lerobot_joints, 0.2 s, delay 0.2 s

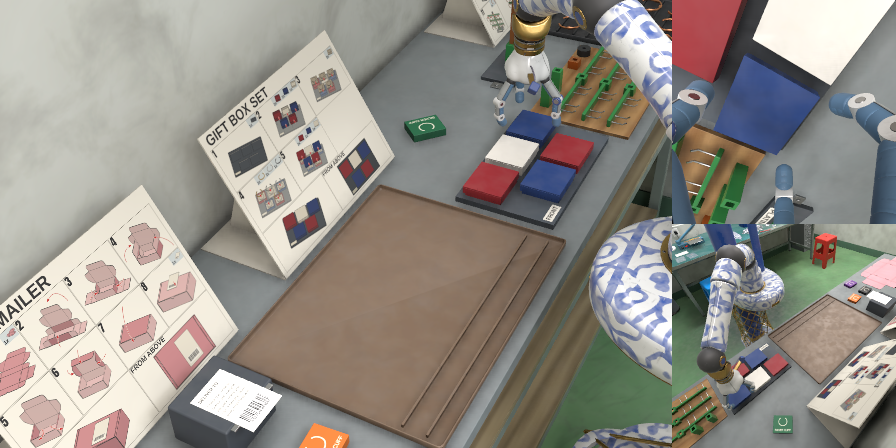R joints 31 63 -20 61 21 58 -51, 523 -403 68, 2 -2 -100, 100 -2 2, 100, tips 0 -71 147, 44 26 147, -45 26 146. Torso joints 531. Base. Camera -44 1222 1172, 42 -65 -63, -86 -50 -6
{"j1.pos": 31.0, "j2.pos": 62.7, "j3.pos": -20.2, "j4.pos": 61.2, "j5.pos": 21.0, "j6.pos": 57.5, "j7.pos": -50.8, "grip.pos": 71, "thumb_x.pos": 0.0, "thumb_y.pos": -71.4, "thumb_z.pos": 146.7, "index_x.pos": 43.9, "index_y.pos": 25.6, "index_z.pos": 147.0, "middle_x.pos": -45.4, "middle_y.pos": 26.4, "middle_z.pos": 146.5, "t1.pos": 531.1, "forward.pos": 0.0, "left.pos": 0.0, "turn_left.pos": 0.0}

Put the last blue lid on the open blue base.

{"j1.pos": 21.0, "j2.pos": 44.7, "j3.pos": -23.4, "j4.pos": 86.7, "j5.pos": 20.5, "j6.pos": 51.4, "j7.pos": -49.9, "grip.pos": 71, "thumb_x.pos": 0.0, "thumb_y.pos": -71.8, "thumb_z.pos": 146.6, "index_x.pos": 42.9, "index_y.pos": 25.6, "index_z.pos": 146.9, "middle_x.pos": -45.0, "middle_y.pos": 26.6, "middle_z.pos": 146.5, "t1.pos": 531.1, "forward.pos": 0.0, "left.pos": -0.2, "turn_left.pos": 0.0}
